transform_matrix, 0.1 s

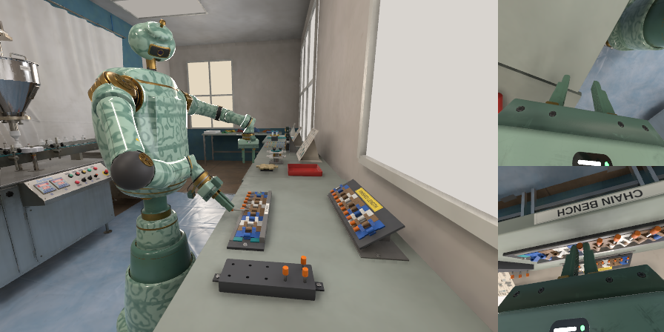R 374 -142 44, 71 -1 -70, 0 100 -1, 10. L 376 340 119, -1 0 -100, -98 -21 0, 42. Base. Camera 555 -914 365, -14 97 -21, 99 14 -2
right matrix: -0.702 0.001 0.712 0.374 -0.006 1.000 -0.007 -0.142 -0.712 -0.009 -0.702 0.044; gripper: 0.010
left matrix: 0.206 -0.978 -0.006 0.376 -0.978 -0.206 0.005 0.340 -0.006 0.005 -1.000 0.119; gripper: 0.042
base: 0.000 0.000 0.000

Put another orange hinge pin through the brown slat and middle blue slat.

right matrix: -0.705 0.006 0.709 0.377 0.004 1.000 -0.004 -0.141 -0.709 0.000 -0.705 0.031; gripper: 0.000
left matrix: 0.207 -0.978 -0.005 0.377 -0.978 -0.207 0.004 0.339 -0.006 0.004 -1.000 0.119
